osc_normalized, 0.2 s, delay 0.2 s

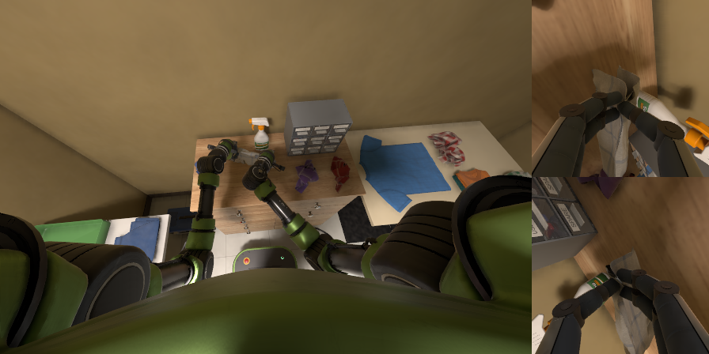R 550 -60 293, 49 -20 -85, -74 41 -53, 0, tips 0 -8 144, 12 4 146, -12 3 146. L 616 106 294, 49 -20 -85, 79 -32 53, 0, tips 0 6 145, 12 -6 147, -12 -7 146. Base. Camera 96 -4 1015, 45 -4 -89, -8 -100 0

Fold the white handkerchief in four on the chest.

[-0.043, 0.037, 0.016, 0.026, 0.076, 0.001, 1.00, 0.000, 0.000, 0.000, 0.000, 0.000, 0.000, 0.000, 0.000, 0.000, -0.042, 0.033, 0.015, 0.040, 0.076, -0.008, 1.00, 0.000, 0.000, 0.000, 0.000, 0.000, 0.000, 0.000, 0.000, 0.000, 0.000, 0.000, 0.000]
